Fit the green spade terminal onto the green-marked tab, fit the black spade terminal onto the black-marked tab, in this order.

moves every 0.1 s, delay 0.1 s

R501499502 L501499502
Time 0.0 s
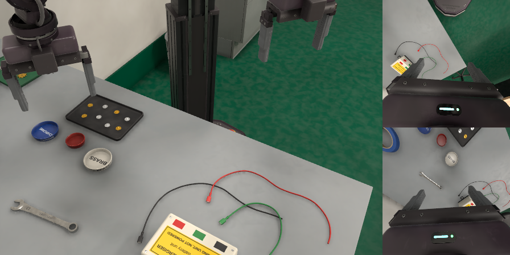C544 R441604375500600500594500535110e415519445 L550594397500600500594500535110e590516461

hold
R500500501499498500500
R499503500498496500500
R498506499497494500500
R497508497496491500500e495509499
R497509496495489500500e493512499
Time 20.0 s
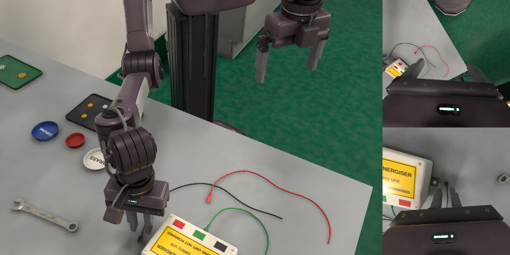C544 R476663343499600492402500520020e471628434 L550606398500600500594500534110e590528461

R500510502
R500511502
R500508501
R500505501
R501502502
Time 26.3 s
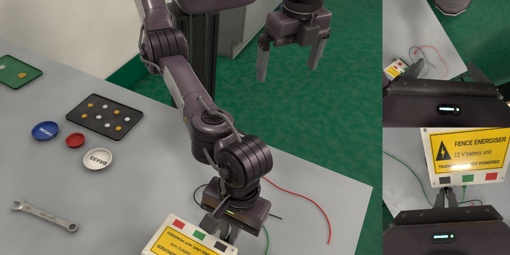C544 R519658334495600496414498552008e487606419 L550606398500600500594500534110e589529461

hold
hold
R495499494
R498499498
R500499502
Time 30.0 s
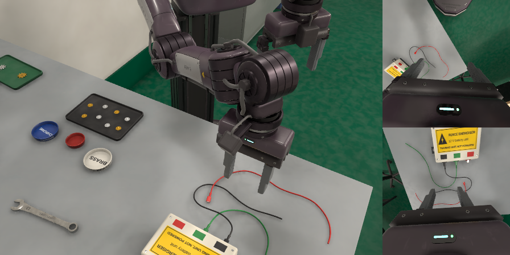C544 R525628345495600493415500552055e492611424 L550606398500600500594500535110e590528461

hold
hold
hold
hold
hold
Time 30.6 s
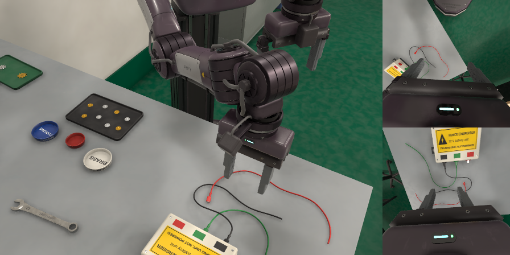C544 R525628345495600493415500552055e492610424 L550606398500600500594500534110e590528461

done
